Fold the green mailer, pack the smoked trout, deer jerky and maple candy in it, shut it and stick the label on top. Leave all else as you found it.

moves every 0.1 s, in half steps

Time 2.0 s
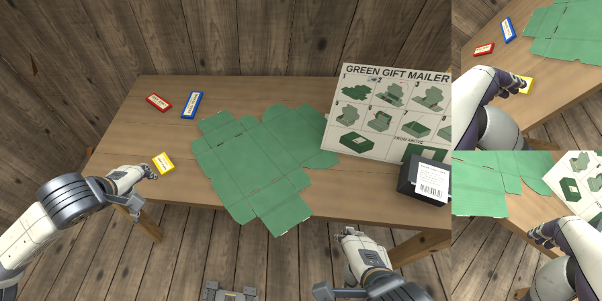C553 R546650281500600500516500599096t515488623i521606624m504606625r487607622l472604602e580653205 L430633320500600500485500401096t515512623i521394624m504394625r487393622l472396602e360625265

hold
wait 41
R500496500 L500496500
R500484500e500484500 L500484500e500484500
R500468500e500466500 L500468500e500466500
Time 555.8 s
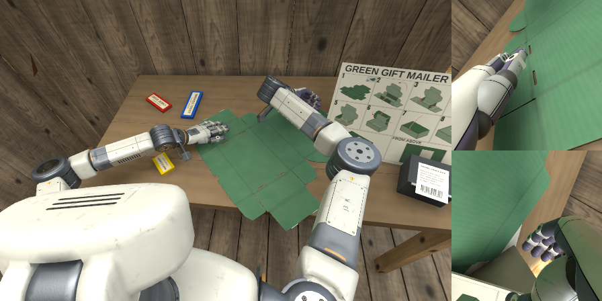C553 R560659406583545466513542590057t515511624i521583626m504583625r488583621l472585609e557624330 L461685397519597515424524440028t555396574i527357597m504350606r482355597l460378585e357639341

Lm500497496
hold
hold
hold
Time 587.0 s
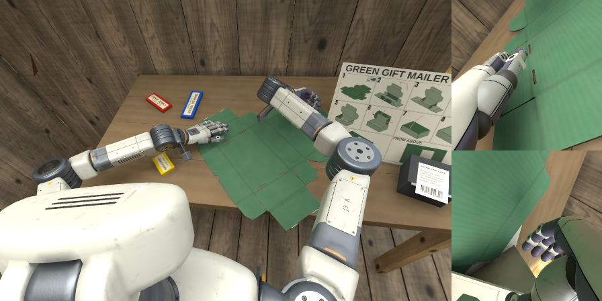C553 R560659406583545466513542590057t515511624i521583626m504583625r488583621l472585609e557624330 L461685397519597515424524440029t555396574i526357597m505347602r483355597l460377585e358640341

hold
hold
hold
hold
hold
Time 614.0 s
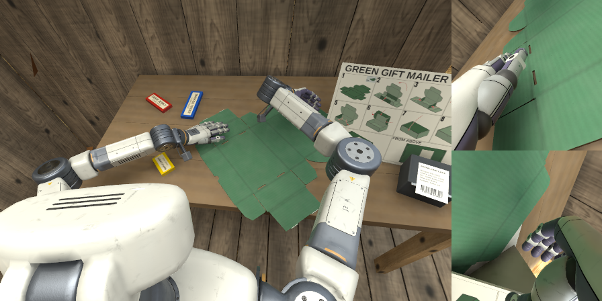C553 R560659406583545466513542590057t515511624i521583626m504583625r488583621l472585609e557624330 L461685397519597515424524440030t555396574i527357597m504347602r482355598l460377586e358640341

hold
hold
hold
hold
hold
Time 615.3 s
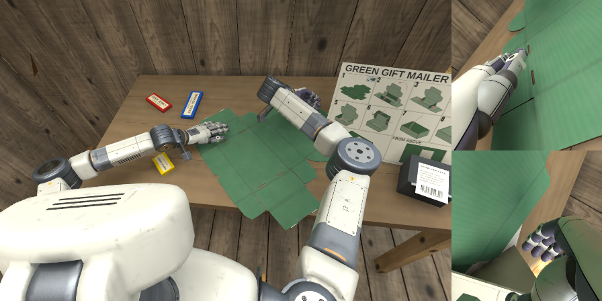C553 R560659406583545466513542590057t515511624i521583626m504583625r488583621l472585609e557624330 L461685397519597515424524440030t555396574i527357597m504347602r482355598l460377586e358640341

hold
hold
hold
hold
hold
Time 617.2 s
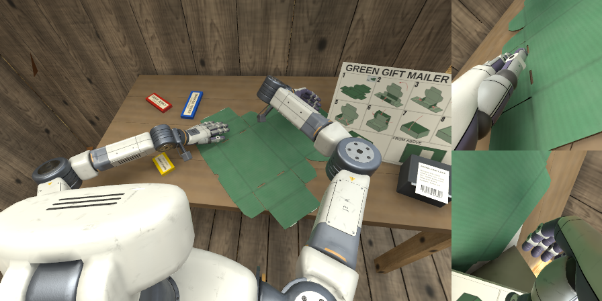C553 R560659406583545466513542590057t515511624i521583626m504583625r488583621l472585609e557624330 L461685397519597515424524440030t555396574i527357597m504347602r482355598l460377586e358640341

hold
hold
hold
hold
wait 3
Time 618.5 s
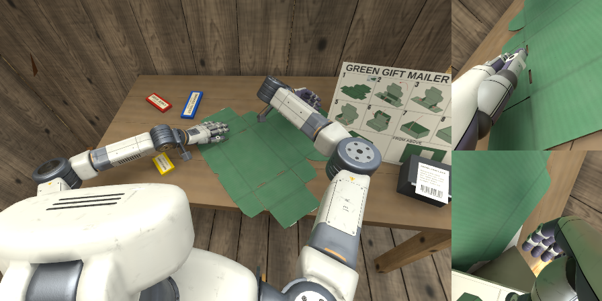C553 R560659406583545466513542590057t515511624i521583626m504583625r488583621l472585609e557624330 L461685397519597515424524440030t555396574i527357597m504347602r482355598l460377586e358640341

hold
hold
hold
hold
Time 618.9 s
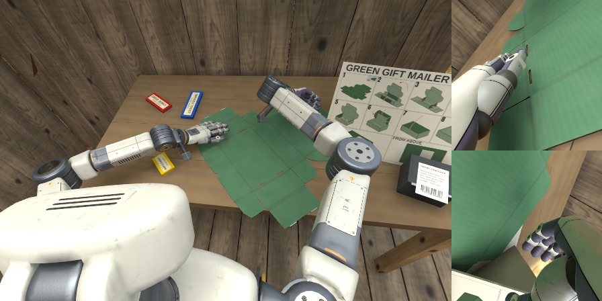C553 R560659406583545466513542590057t515511624i521583626m504583625r488583621l472585609e557624330 L461685397519597515424524440030t555396574i527357597m504347602r482355598l460377586e358640341

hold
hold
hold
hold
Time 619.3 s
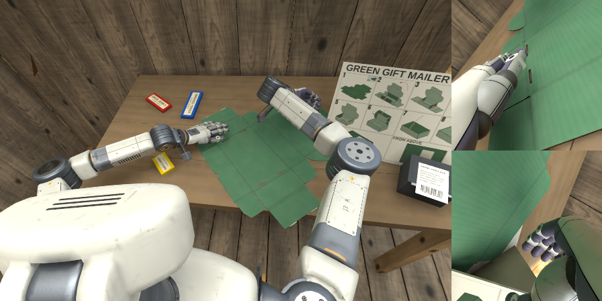C553 R560659406583545466513542590057t515511624i521583626m504583625r488583621l472585609e557624330 L461685397519597515424524440030t555396574i527357597m504347602r482355598l460377586e358640341

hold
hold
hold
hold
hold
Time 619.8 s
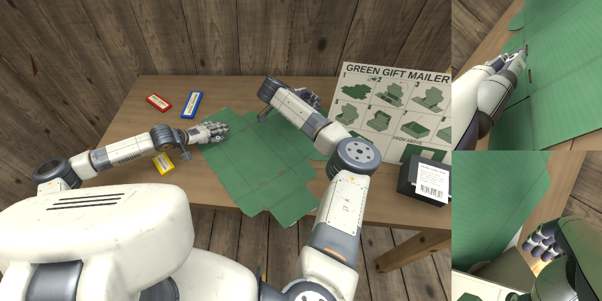C553 R560659406583545466513542590057t515511624i521583626m504583625r488583621l472585609e557624330 L461685397519597515424524440030t555396574i527357597m504347602r482355598l460377586e358640341

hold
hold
L504510535500512500500
L507520568500524500500
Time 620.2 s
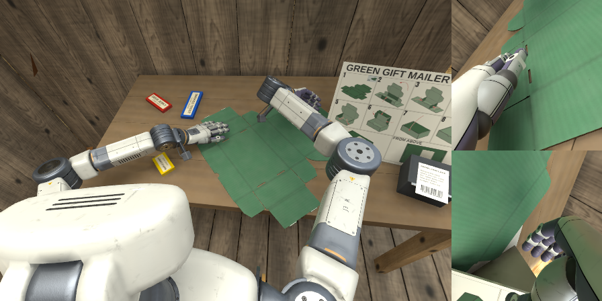C553 R560659406583545466513542590057t515511624i521583626m504583625r488583621l472585609e557624330 L461686399519597514422524442030t555396574i527357597m504347602r482355598l460377586e359639342

L506532563500520500500
L503542530
L499548506
L498544499e504514498
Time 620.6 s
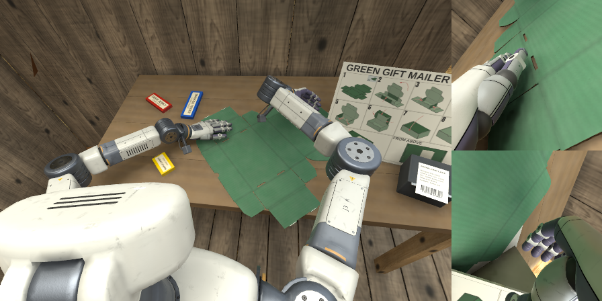C553 R560659406583545466513542590057t515511624i521583626m504583625r488583621l472585609e557624330 L462693407521597513417524450031t555396574i527356596m504345600r482355598l460377586e364641345

L497534489500498500500i500499499r501503503
L496524476498494503500r501504504
L496520462495488504500r501503503
L494518454494486506500m501505506
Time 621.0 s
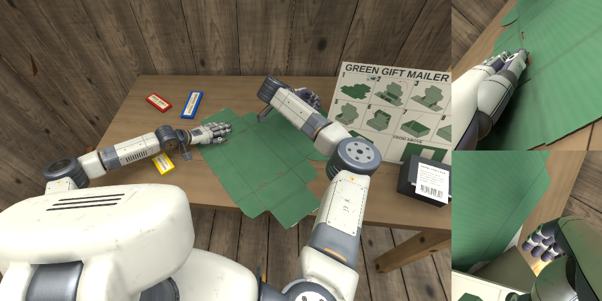C553 R560659406583545466513542590057t515511624i521583626m504583625r488583621l472585609e557624330 L462695404523596516420528446033t555396574i527353593m504342596r482352594l460377586e361643343

L494516456494486506500i500503503r501504504
L493512465496490507500m501506507
L497492479496494507500m501507508
L497468489i500505505m501507508r501506507
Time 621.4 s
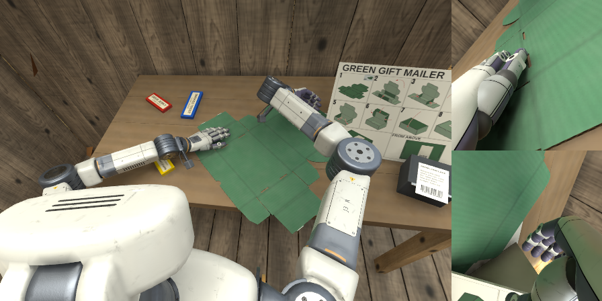C553 R560659406583545466513542590057t515511624i521583626m504583625r488583621l472585609e557624330 L461695397521596517424527441032t555396574i527354594m504344598r482354595l460377585e358645340

L499448497i501504504m501506507r501504505e495460511
L500444500i500501502m500504505r500500501e498464511
L501462498m500499499r500498498e499478506
Li500499499m500497497
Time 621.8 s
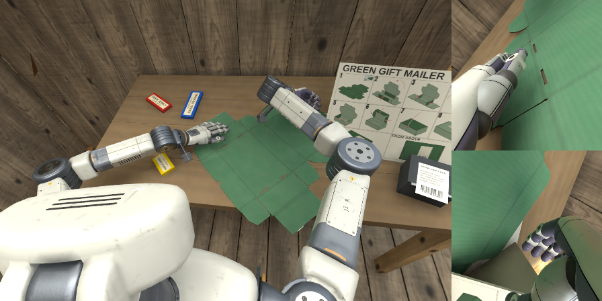C553 R560659406583545466513542590057t515511624i521583626m504583625r488583621l472585609e557624330 L461685397519597516424525440028t555396574i527357597m505350605r483356599l460377586e358640341

L499498502r500499499
hold
hold
hold
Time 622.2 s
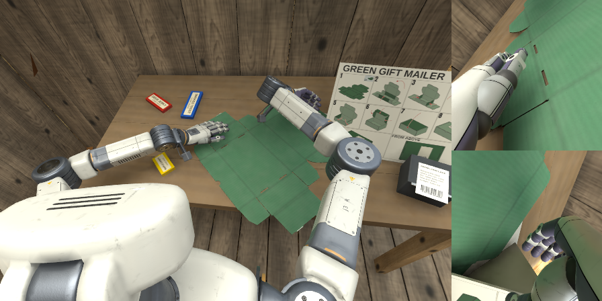C553 R560659406583545466513542590057t515511624i521583626m504583625r488583621l472585609e557624330 L461685397519597516424524440029t555396574i527357597m505347602r483355598l460377586e358639341

hold
hold
hold
hold
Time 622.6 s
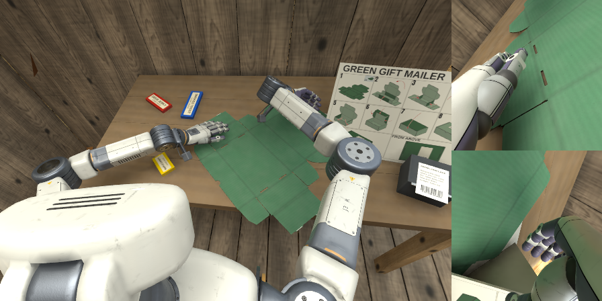C553 R560659406583545466513542590057t515511624i521583626m504583625r488583621l472585609e557624330 L461685397519597516424524440029t555396574i527357597m505347602r483355598l460377586e358639341

hold
hold
hold
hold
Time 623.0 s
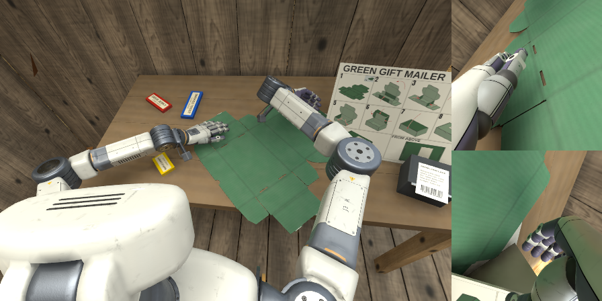C553 R560659406583545466513542590057t515511624i521583626m504583625r488583621l472585609e557624330 L461685397519597515424524440029t555396574i527357597m505347602r483355598l460377586e358639341

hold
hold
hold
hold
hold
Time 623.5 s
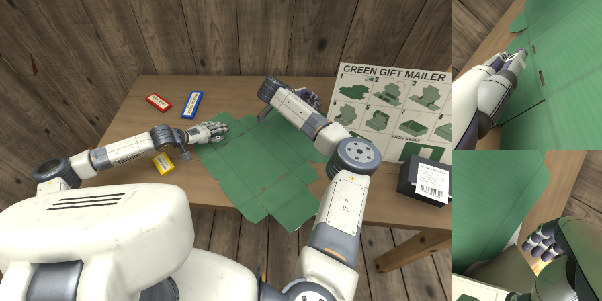C553 R560659406583545466513542590057t515511624i521583626m504583625r488583621l472585609e557624330 L461685397519597515424524440029t555396574i527357597m505347602r483355598l460377586e358639341

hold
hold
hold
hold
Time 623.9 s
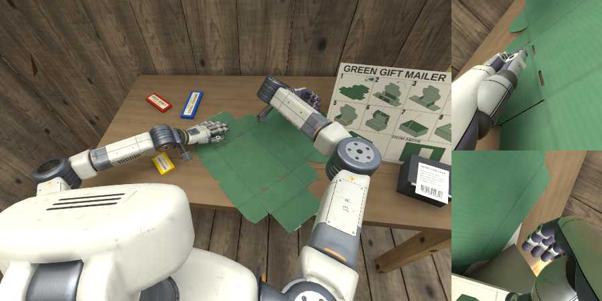C553 R560659406583545466513542590057t515511624i521583626m504583625r488583621l472585609e557624330 L461685397519597516424524440029t555396574i527357597m505347602r483355598l460377586e358639341

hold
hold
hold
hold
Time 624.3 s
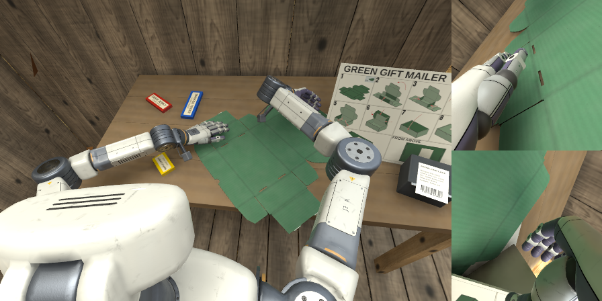C553 R560659406583545466513542590057t515511624i521583626m504583625r488583621l472585609e557624330 L461685397519597516424524440029t555396574i527357597m505347602r483355598l460377586e358639341

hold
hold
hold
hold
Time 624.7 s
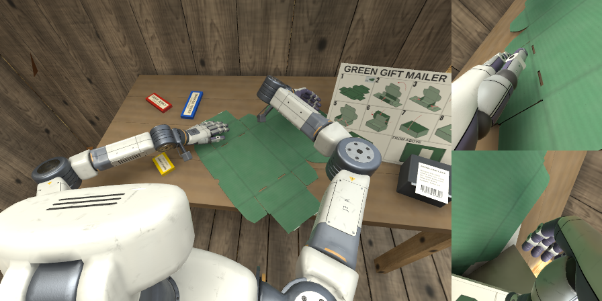C553 R560659406583545466513542590057t515511624i521583626m504583625r488583621l472585609e557624330 L461685397519597516424524440029t555396574i527357597m505347602r483355598l460377586e358639341

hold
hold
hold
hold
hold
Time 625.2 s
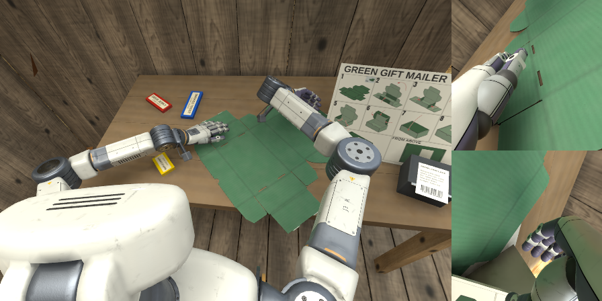C553 R560659406583545466513542590057t515511624i521583626m504583625r488583621l472585609e557624330 L461685397519597516424524440029t555396574i527357597m505347602r483355598l460377586e358639341

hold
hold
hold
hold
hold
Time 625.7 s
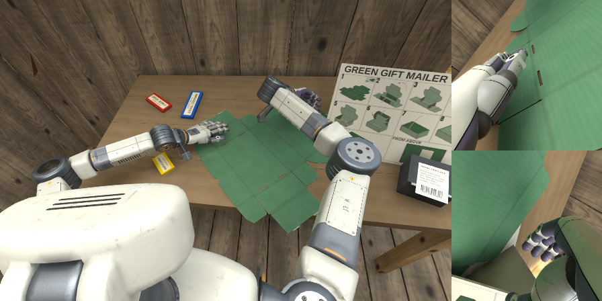C553 R560659406583545466513542590057t515511624i521583626m504583625r488583621l472585609e557624330 L461685397519597516424524440029t555396574i527357597m505347602r483355598l460377586e358639341

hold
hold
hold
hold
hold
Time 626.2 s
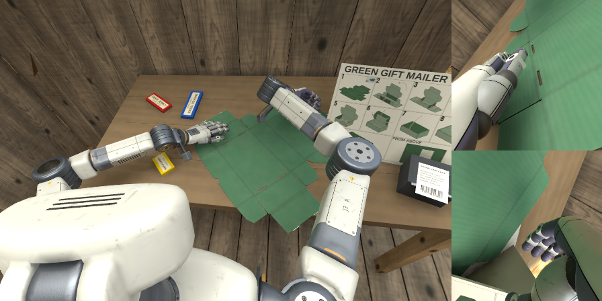C553 R560659406583545466513542590057t515511624i521583626m504583625r488583621l472585609e557624330 L461685397519597516424524440029t555396574i527357597m505347602r483355598l460377586e358639341

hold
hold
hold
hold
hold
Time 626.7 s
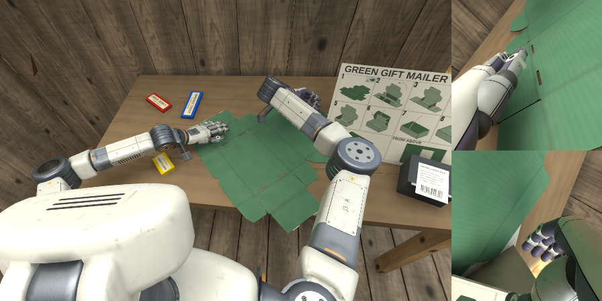C553 R560659406583545466513542590057t515511624i521583626m504583625r488583621l472585609e557624330 L461685397519597516424524440029t555396574i527357597m505347602r483355598l460377586e358639341

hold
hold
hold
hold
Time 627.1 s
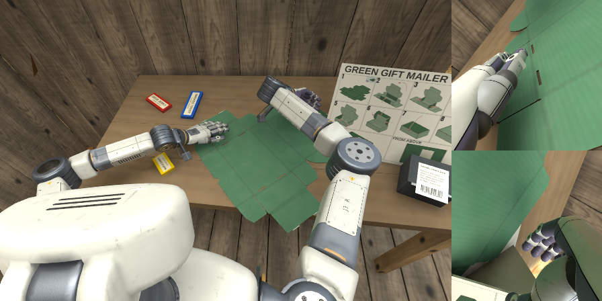C553 R560659406583545466513542590057t515511624i521583626m504583625r488583621l472585609e557624330 L461685397519597516424524440029t555396574i527357597m505347602r483355598l460377586e358639341

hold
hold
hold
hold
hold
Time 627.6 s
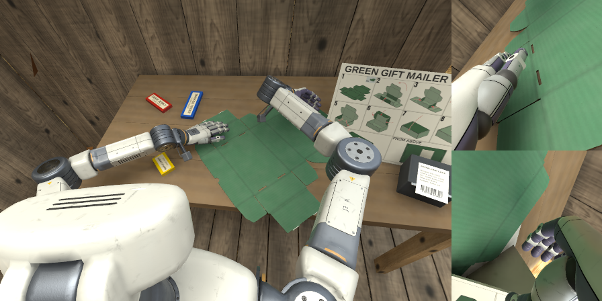C553 R560659406583545466513542590057t515511624i521583626m504583625r488583621l472585609e557624330 L461685397519597516424524440029t555396574i527357597m505347602r483355598l460377586e358639341

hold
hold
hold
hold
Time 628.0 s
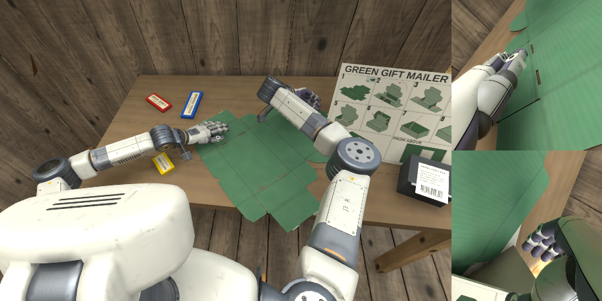C553 R560659406583545466513542590057t515511624i521583626m504583625r488583621l472585609e557624330 L461685397519597516424524440029t555396574i527357597m505347602r483355598l460377586e358639341

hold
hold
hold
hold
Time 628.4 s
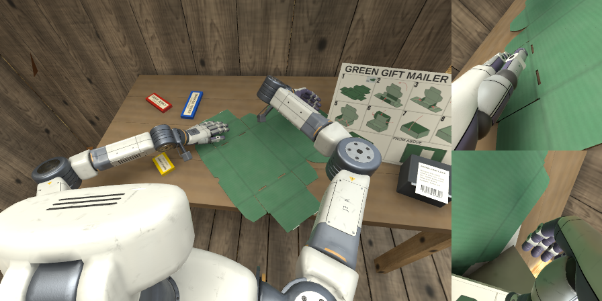C553 R560659406583545466513542590057t515511624i521583626m504583625r488583621l472585609e557624330 L461685397519597516424524440029t555396574i527357597m505347602r483355598l460377586e358639341

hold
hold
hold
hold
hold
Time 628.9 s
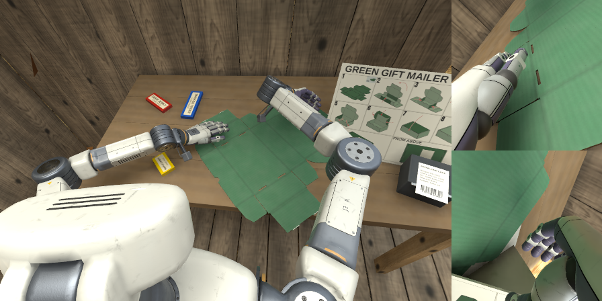C553 R560659406583545466513542590057t515511624i521583626m504583625r488583621l472585609e557624330 L461685397519597516424524440029t555396574i527357597m505347602r483355598l460377586e358639341

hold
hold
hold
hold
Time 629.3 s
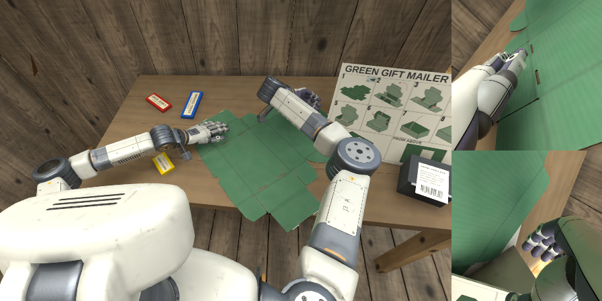C553 R560659406583545466513542590057t515511624i521583626m504583625r488583621l472585609e557624330 L461685397519597516424524440029t555396574i527357597m505347602r483355598l460377586e358639341

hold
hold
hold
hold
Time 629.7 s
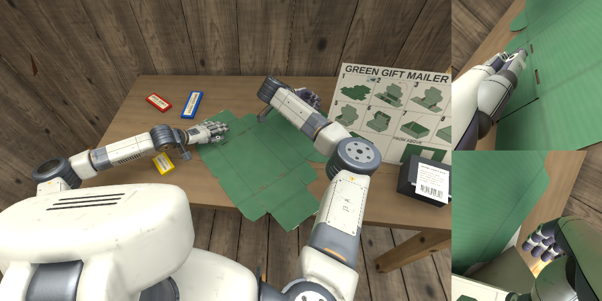C553 R560659406583545466513542590057t515511624i521583626m504583625r488583621l472585609e557624330 L461685397519597516424524440029t555396574i527357597m505347602r483355598l460377586e358639341

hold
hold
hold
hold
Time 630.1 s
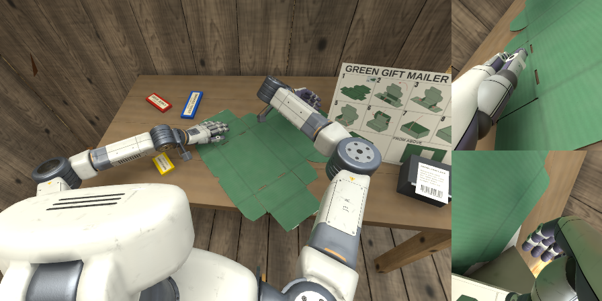C553 R560659406583545466513542590057t515511624i521583626m504583625r488583621l472585609e557624330 L461685397519597516424524440029t555396574i527357597m505347602r483355598l460377586e358639341

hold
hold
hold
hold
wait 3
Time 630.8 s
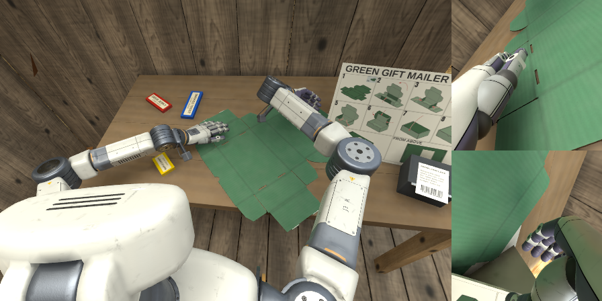C553 R560659406583545466513542590057t515511624i521583626m504583625r488583621l472585609e557624330 L461685397519597516424524440029t555396574i527357597m505347602r483355598l460377586e358639341

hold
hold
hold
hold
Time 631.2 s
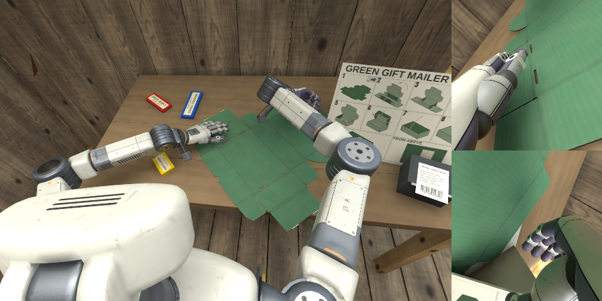C553 R560659406583545466513542590057t515511624i521583626m504583625r488583621l472585609e557624330 L461685397519597516424524440029t555396574i527357597m505347602r483355598l460377586e358639341

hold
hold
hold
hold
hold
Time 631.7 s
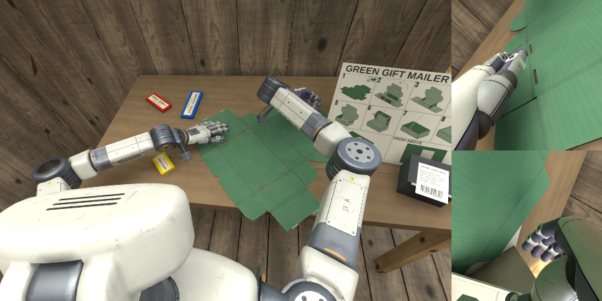C553 R560659406583545466513542590057t515511624i521583626m504583625r488583621l472585609e557624330 L461685397519597516424524440029t555396574i527357597m505347602r483355598l460377586e358639341

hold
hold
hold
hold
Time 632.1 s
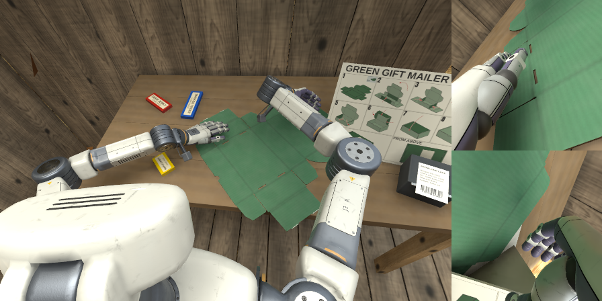C553 R560659406583545466513542590057t515511624i521583626m504583625r488583621l472585609e557624330 L461685397519597516424524440029t555396574i527357597m505347602r483355598l460377586e358639341

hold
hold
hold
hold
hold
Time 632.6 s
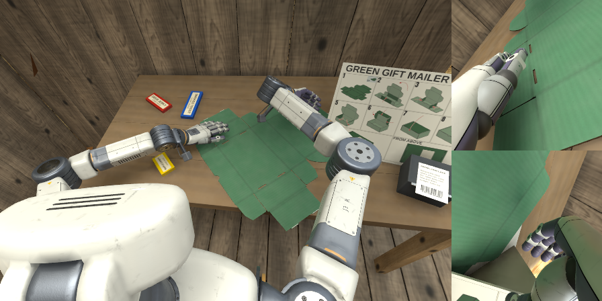C553 R560659406583545466513542590057t515511624i521583626m504583625r488583621l472585609e557624330 L461685397519597516424524440029t555396574i527357597m505347602r483355598l460377586e358639341

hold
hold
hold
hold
